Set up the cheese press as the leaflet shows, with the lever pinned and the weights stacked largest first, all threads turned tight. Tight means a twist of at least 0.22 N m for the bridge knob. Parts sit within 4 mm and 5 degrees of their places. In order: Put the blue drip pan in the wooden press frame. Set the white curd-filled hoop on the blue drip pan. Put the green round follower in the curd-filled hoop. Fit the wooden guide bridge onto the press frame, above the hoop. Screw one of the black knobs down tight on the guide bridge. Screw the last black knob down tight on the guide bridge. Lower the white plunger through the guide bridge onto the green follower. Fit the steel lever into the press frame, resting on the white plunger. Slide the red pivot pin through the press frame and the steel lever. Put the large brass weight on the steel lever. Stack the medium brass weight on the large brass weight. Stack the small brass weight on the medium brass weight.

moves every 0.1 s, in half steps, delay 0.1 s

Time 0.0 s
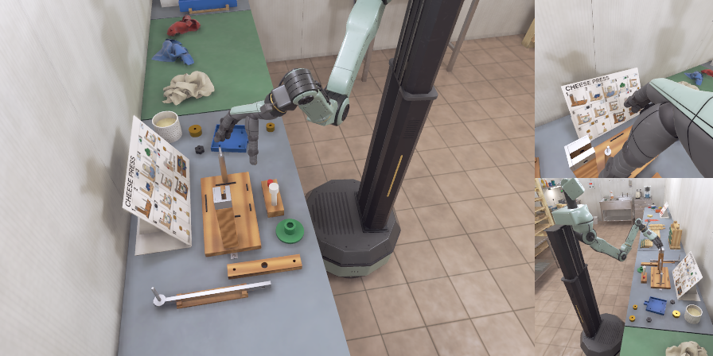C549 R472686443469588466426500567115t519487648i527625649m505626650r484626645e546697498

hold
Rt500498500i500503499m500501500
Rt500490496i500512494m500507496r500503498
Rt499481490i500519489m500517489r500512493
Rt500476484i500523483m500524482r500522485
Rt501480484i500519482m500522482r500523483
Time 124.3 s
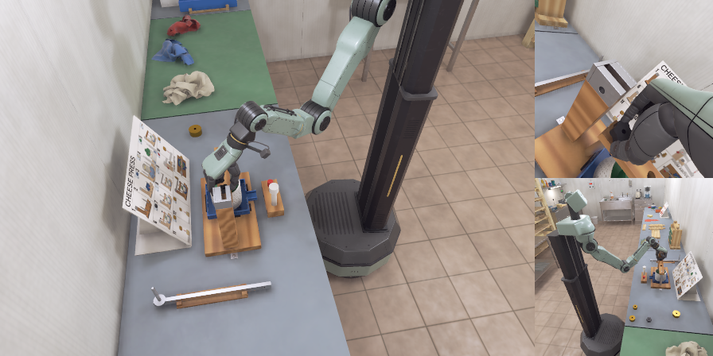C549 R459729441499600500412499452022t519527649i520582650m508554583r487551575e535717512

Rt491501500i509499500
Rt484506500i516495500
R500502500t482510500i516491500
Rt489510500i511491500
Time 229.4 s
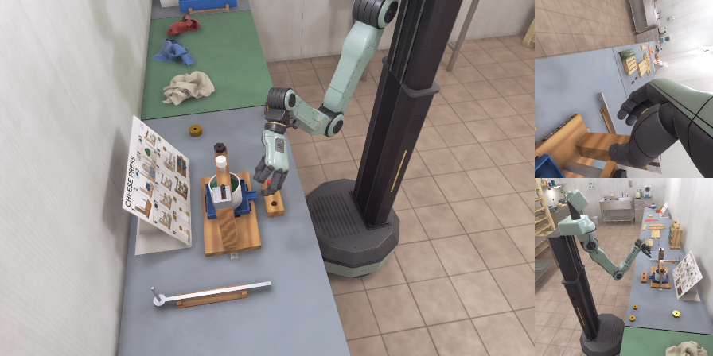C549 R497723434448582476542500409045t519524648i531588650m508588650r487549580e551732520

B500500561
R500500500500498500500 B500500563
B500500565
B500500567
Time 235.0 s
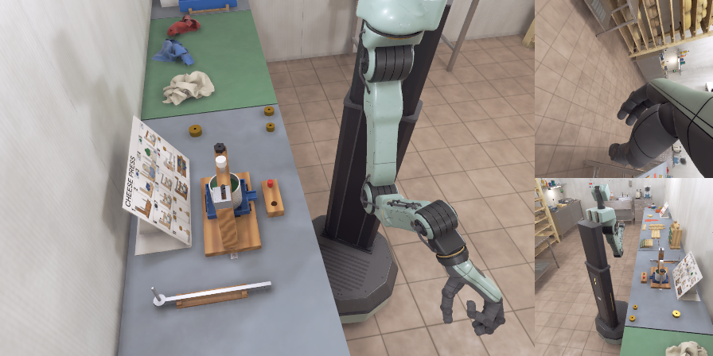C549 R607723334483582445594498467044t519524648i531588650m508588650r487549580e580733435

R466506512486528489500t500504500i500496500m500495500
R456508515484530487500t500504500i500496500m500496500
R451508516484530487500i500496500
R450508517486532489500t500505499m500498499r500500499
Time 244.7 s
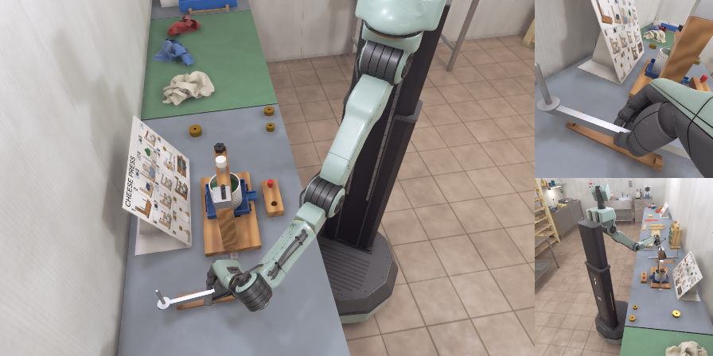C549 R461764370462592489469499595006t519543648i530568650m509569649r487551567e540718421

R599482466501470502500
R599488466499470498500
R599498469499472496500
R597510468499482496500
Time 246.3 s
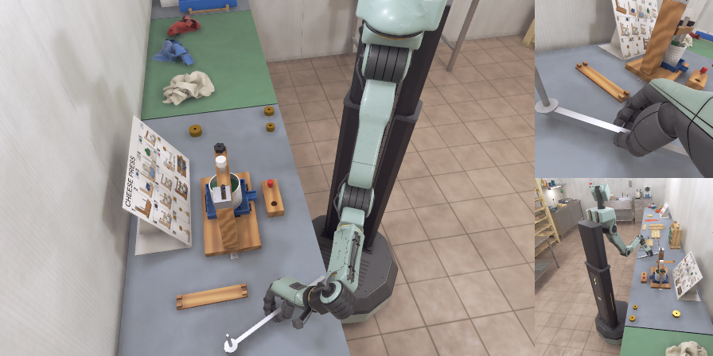C549 R497770357468592480446500584006t519543648i531568650m509569650r487552567e560728427

R501504502
R501506502498502501500t506526490
R501506502
R503506500500500500500
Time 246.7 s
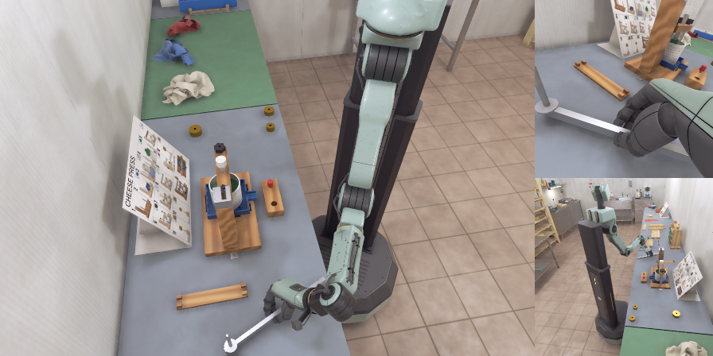C549 R497773357467592480448500585006t520543649i531568650m509569650r487552567e560728427

R503504500
R501504502
R503506503
R503506503
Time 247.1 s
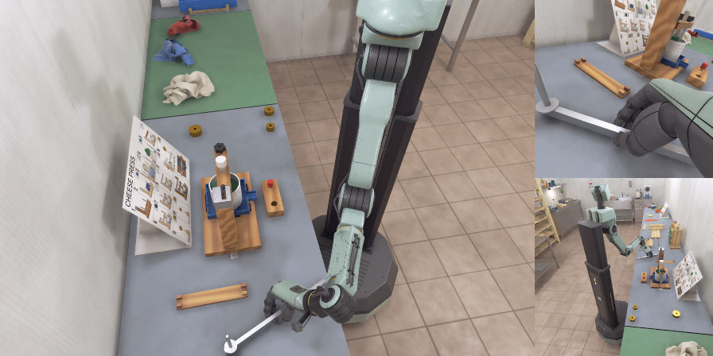C549 R497775357467592480447499585006t520543649i531568650m509569650r487552567e560728427

R501504502
hold
hold
R500502500t503516495i498491497m499493497
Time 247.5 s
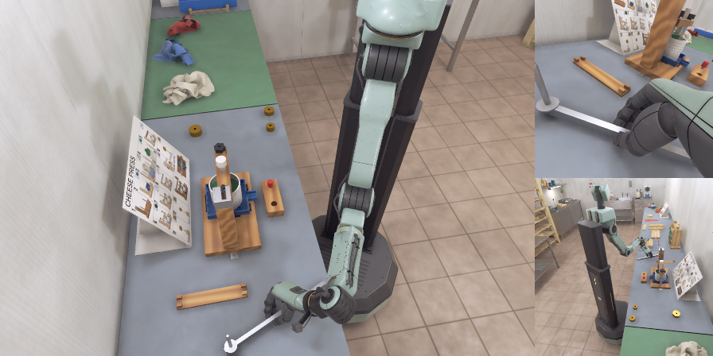C549 R497776357467592480447500585006t520543649i531568650m509569650r487552567e560728427

Rt500503499i500499499m500499499
Rt500499500i500501500m500501500
hold
Rt500499500i500501500m500501500
hold
Rt500496500i500504500m500504500
Rt500492500i499508500m500507500r500498505
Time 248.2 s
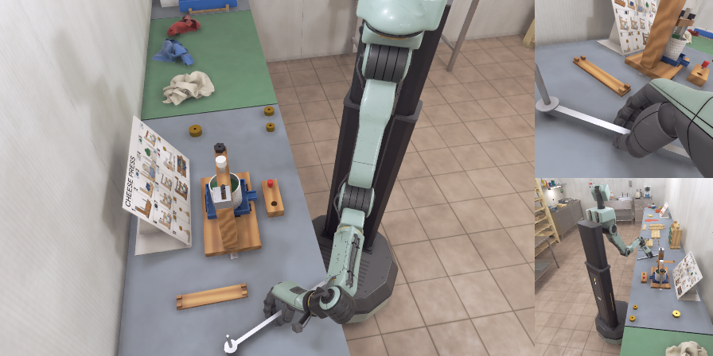C549 R497776357467592480447500585015t519539649i531572651m509573650r487552567e560728427

Ri499508500m499508500r500498506
Rm499507500r500499506
Rt500499500r500499507
Rm500503501r500499506
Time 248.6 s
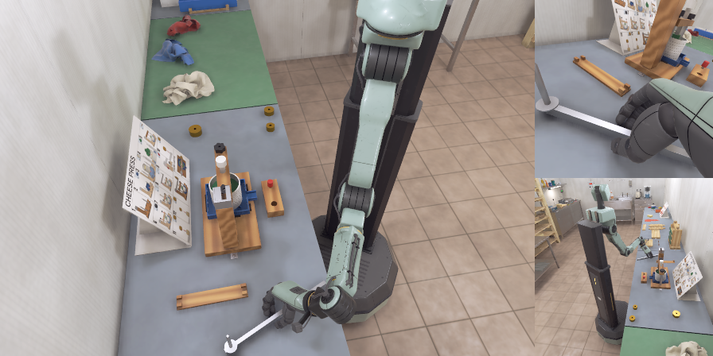C549 R497776357467592480447500585028t519533649i530579651m508581649r487549577e560728427

R501494502r500499504
R505480503r500499502
R508468504m500498500
R509462505m500497500
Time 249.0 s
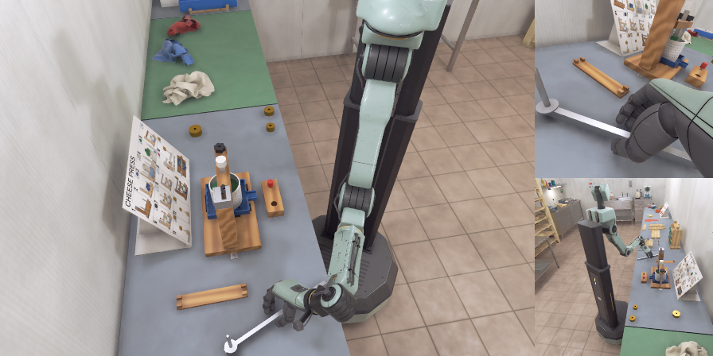C549 R499771358467592480447500585028t519533649i530579651m508581650r487548579e561728428

R507466505
R503482503
hold
hold
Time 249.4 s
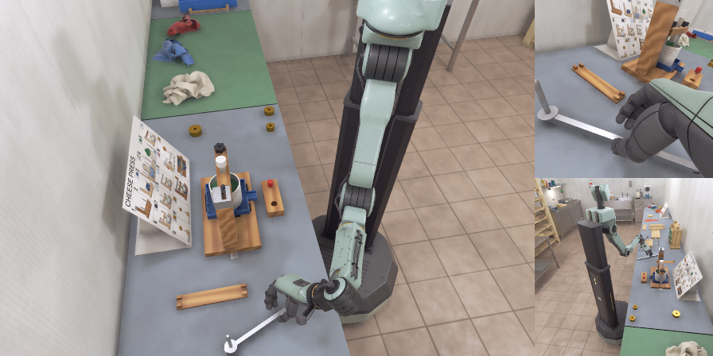C549 R499768358467592480447500585027t519533649i530579651m508579650r487548580e561728428

hold
R500498500501494502500t500499500i500502500m500502500
R500498500503484500500
R500498500504474502500
R498496501504466502500t500499500
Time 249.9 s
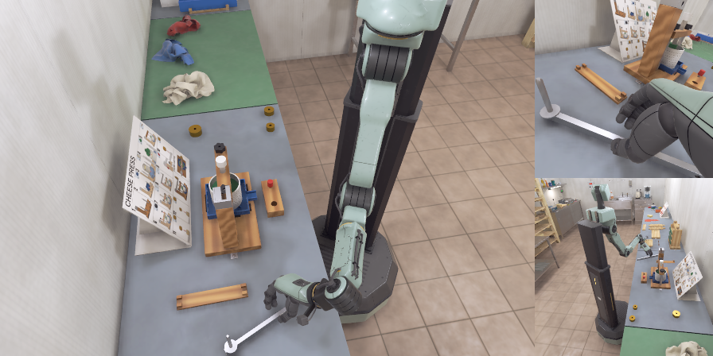C549 R499767358469593478438498579029t519532649i530581651m508581650r487548580e562730431

R498496501504464502500
R497496500505464503500
R499496498505462503500
R499496498505462503500
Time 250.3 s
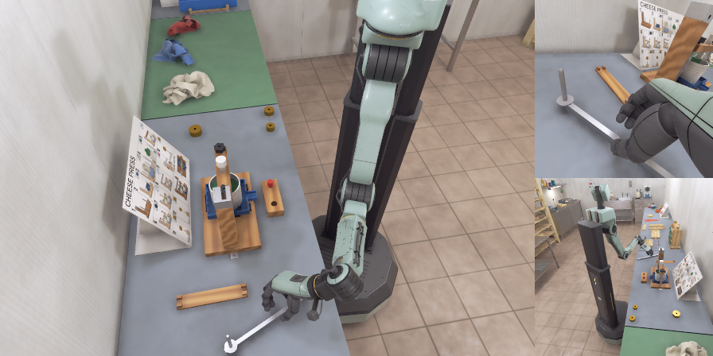C549 R499767358473593475421494561030t519532649i530581651m508581650r487548580e564734439

R499496498505464503500
R499496498505462503500
R500498500504462502500
R497498500503464503500
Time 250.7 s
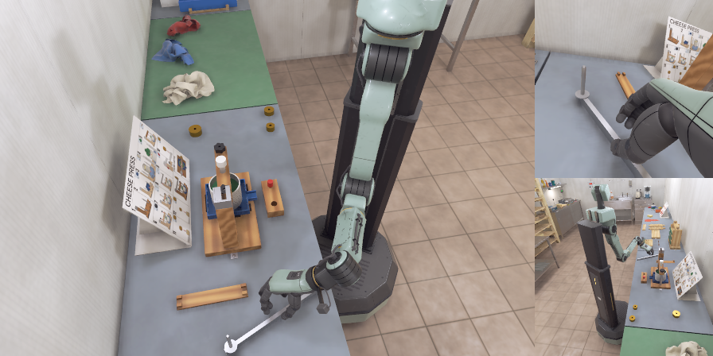C549 R499766357480594472407490535030t519532649i530581651m508581650r487548580e565738448

R497498500504464505500
R499498498505462503500
R499496498504462502500
R499496498503462503500
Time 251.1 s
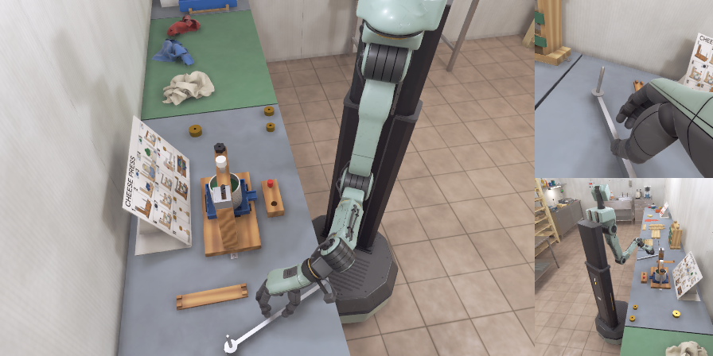C549 R499765357486595471401487507030t519532649i530581651m508581650r487548580e566740455

R497498497504464505500
R497498497504464505500
R497498500503462503500
R497500500504462502500
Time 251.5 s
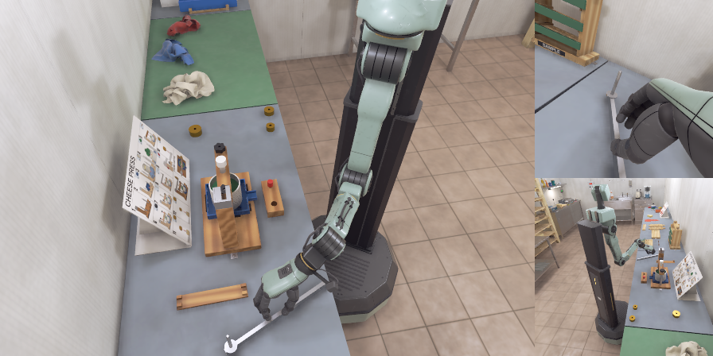C549 R499765357493595470405485474030t519532649i530581651m508581650r487548580e566741460

R497498497504464505500
R497498497504464505500
R497498500504462505500
R497498500504462505500
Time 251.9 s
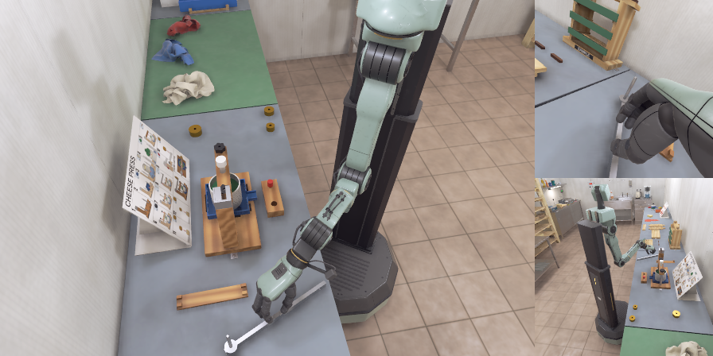C549 R499764356498596473416483448030t519532649i530581651m508581650r487548580e565741462

R497498497505462503500
R497498497504462502500
R496500498503464503500
R496500498504464505500
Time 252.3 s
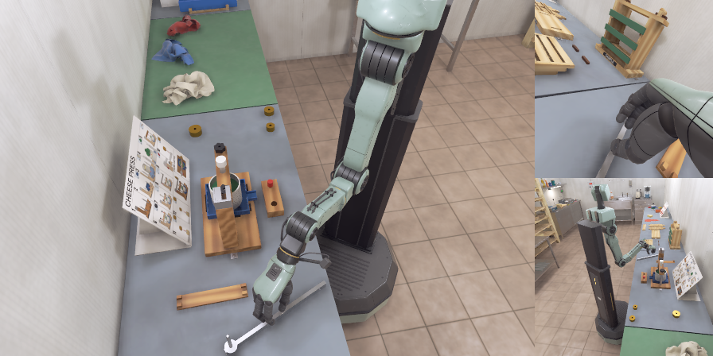C549 R498764356502597475433483428030t519532649i530581651m508581650r487548580e562740461

R497500500507462505500
R497498500505462503500
R497498500504462505500
R497500500504464505500
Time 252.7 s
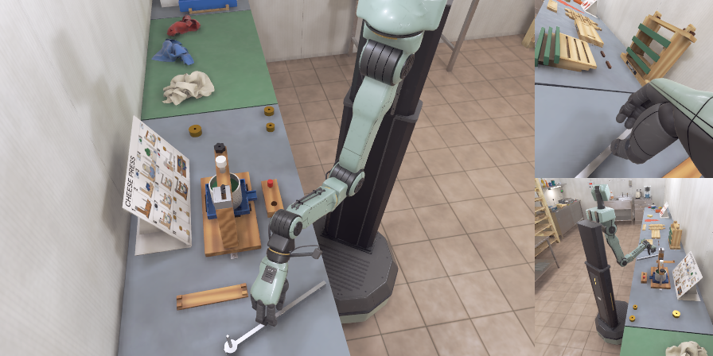C549 R498764356505598480457484411030t519532649i530581651m508581650r487548580e557739458

R497500500505464503500
R497500500505462503500
R497498500505462506500
R497500500505464506500
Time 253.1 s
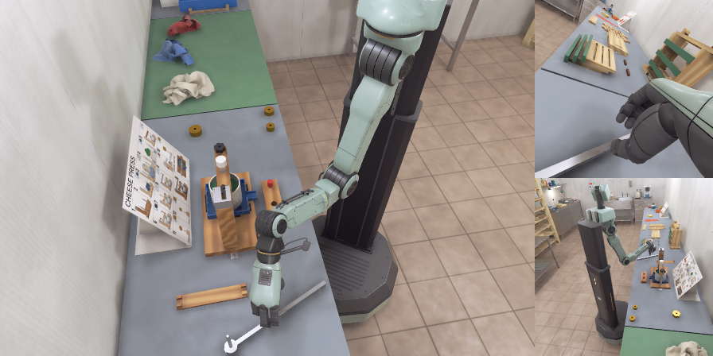C549 R497764356506599485484486402030t519532649i530581651m508581650r487548580e550737453

R497500500507464505500
R498500501505462503500
R498502501505462503500
R498504501507464505500
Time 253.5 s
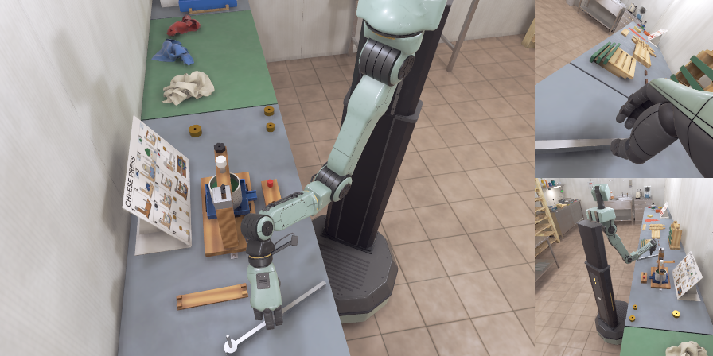C549 R497765356505599491513490401030t519532649i530581651m508581650r487548580e543733448

R500504500507464505500
R500504500507464505500
R499504498505464506500
R499506498505466506500
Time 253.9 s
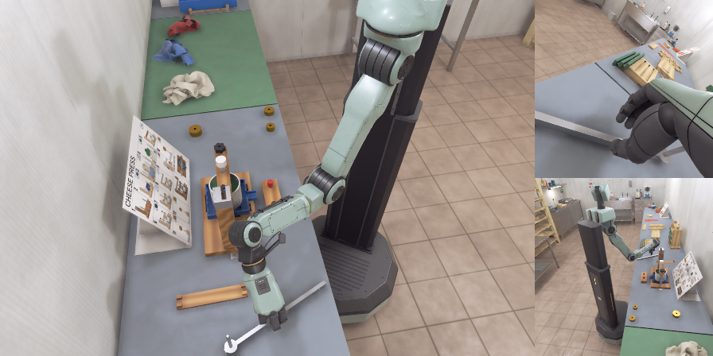C549 R497766357503600497541496409030t519532649i530581651m508581650r487548580e537728442

R502510499505474503500
R502510499504484502500
R500508500
R500502500500498500500
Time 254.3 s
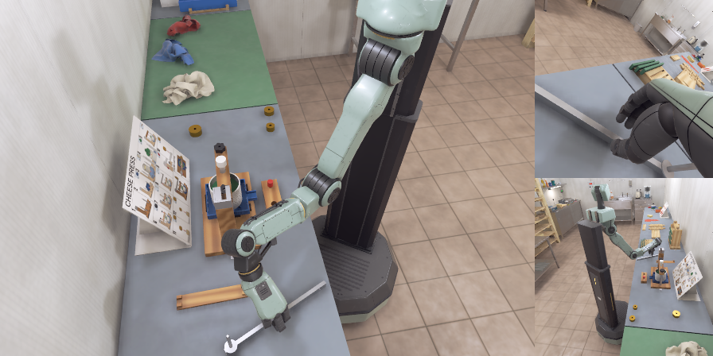C549 R497768356500600500556500417030t519532649i530581651m508581650r487548580e535726439

hold
hold
R500512500501500502500
R500526500
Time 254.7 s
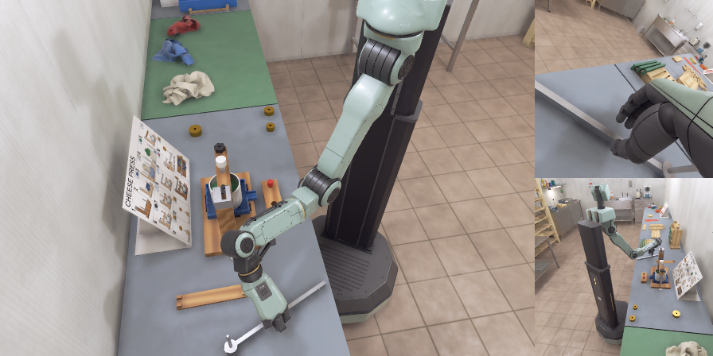C549 R496769356500600500556500417030t519532649i530581651m508581650r487548580e535726439

R501532502
R500530500
R500524500
R500516500
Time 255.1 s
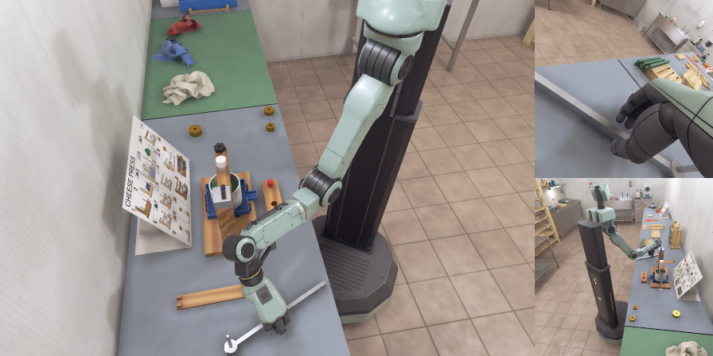C549 R497775357500600501556500417030t519532649i530581651m508581650r487548580e535726439

R500508500
hold
hold
Rt500503500i500496500m500497500
Rt500506500i500493500m500494500
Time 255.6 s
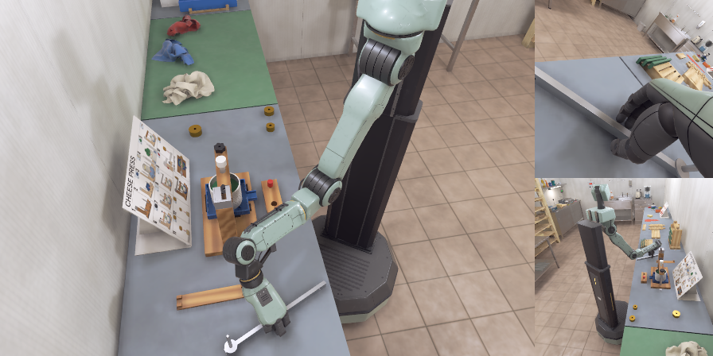C549 R496776357500600500556500417030t519532649i530581651m508581650r487548580e536726439

Ri500493500
Rt500505500i500493500m500494500
Rt500505500i500493500m500494500
Rt500505500i500493500m500494500
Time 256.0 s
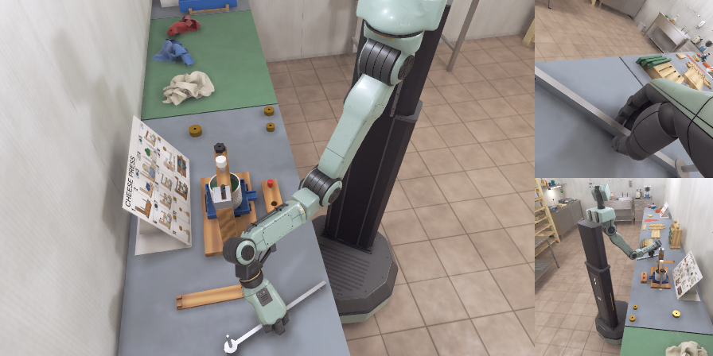C549 R497776357500600500556500417015t519538649i530572651m508573650r487548580e536726439

Rt500505500i500498499m500494500
Rt500505500m500499499
Rt500506498i499493498m500496498
Rt501515495i498487497m499492496r500501497
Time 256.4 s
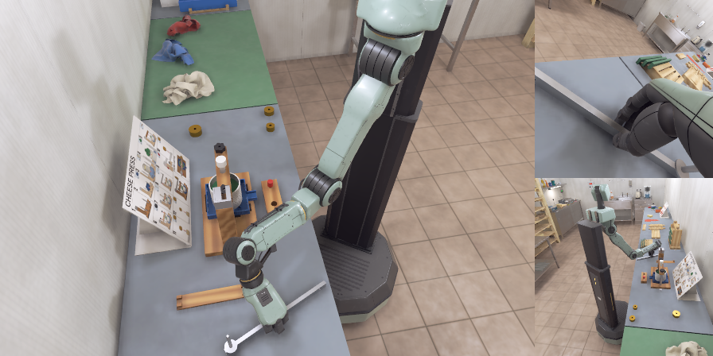C549 R497776357500600500556500417008t519543649i531570651m508570651r487548580e536726439

Rt503523490i497483494m499487493r500500496
Rt503526489i497483493m499487493
R500498500t503527489m499487494r500500497
R500484500m499488495r500500497
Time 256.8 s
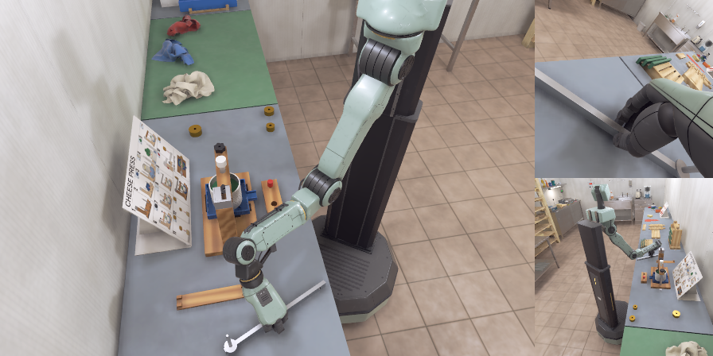C549 R497776357500600500556500417006t520542648i531567650m508568649r487548576e536726439

R502470499i496484495r500500497
R500458497r500501497
R500450500i497485494r500501497
R500464500
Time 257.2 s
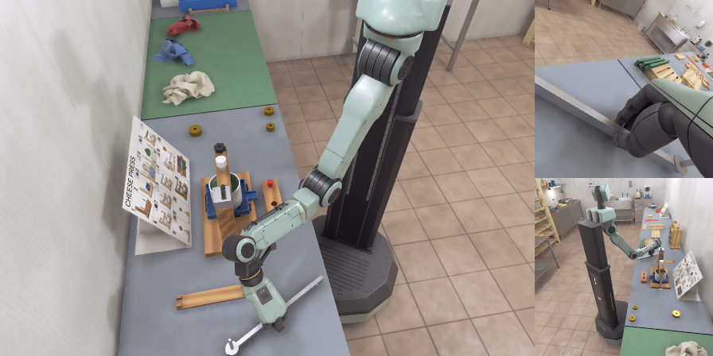C549 R497771356500600500556500417006t518542648i531566651m509569650r487549572e535726439

R500484500t505528489m499487493r500501497
R501496502
hold
R498492501500502500500r500502499
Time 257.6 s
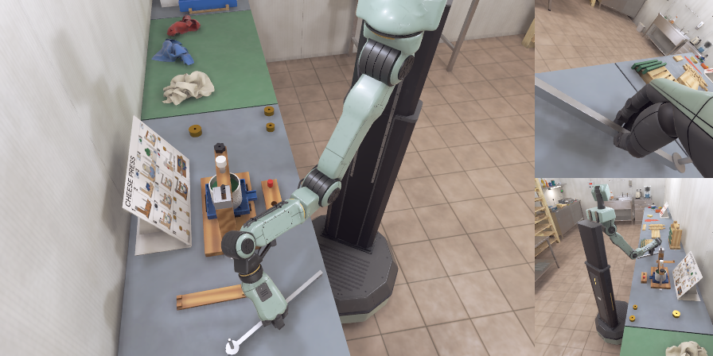C549 R497768356500600500556500417006t519542649i532566651m509569650r487550568e535726439

R495482504498506501500
R490466503497512503500
R479440506494522502500
R466416509493530503500
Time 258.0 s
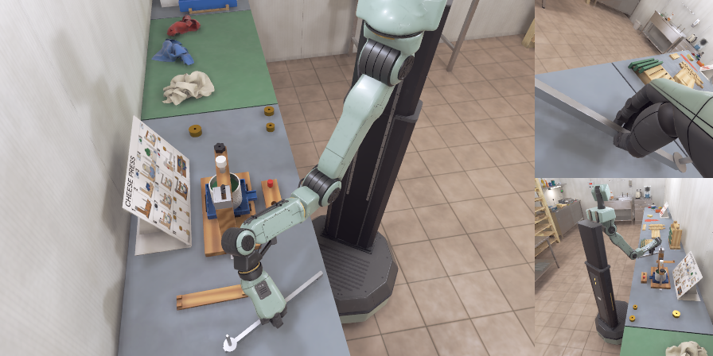C549 R495764357499600499550500414006t519542649i532566651m509569650r487552567e535727440

R462404513491532505500
R463402512491532505500
R462404510493534503500
R462406510493534503500
